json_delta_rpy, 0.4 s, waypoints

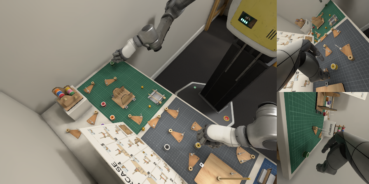R 567 -424 79, 50 -70 -52, 82 58 0, 24, tips 14 22 134, 16 78 135, 7 47 80, -11 44 72. L 491 212 85, 20 12 -97, -50 87 0, 24, tips 14 -23 134, 16 -79 135, 7 -47 81, -10 -43 71. Base. Camera 773 181 737, -24 -43 -87, -84 55 -4

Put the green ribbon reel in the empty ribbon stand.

{"right": {"position": {"x": -0.1, "y": -0.2, "z": -25.5}, "thumb": {"thumb_x": -0.2, "thumb_y": 0.0, "thumb_z": 0.0}, "index": {"index_x": -0.5, "index_y": -0.1, "index_z": 0.0}, "middle": {"middle_x": -0.1, "middle_y": 0.0, "middle_z": 0.1}, "ring": {"ring_x": 0.0, "ring_y": 0.0, "ring_z": 0.1}}, "left": {"position": {"x": -0.1, "y": -0.7, "z": -25.0}, "thumb": {"thumb_x": -0.4, "thumb_y": 0.6, "thumb_z": -0.1}, "index": {"index_x": -0.7, "index_y": 0.0, "index_z": 0.0}, "middle": {"middle_x": -0.1, "middle_y": 0.1, "middle_z": 0.0}, "ring": {"ring_x": 0.0, "ring_y": 0.0, "ring_z": 0.1}}, "base": {"forward": 0.0, "left": -0.1, "turn_left": 0.0}}
